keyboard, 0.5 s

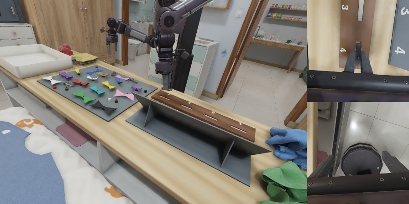R -297 322 1231, 0 100 0, 23 0 97, 110. L 99 298 625, 18 97 -15, -56 -2 -83, 11. Base. Camera 1157, 6 53 85, 99 -12 0

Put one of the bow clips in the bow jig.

L> d3 f37 s2 q1 x4
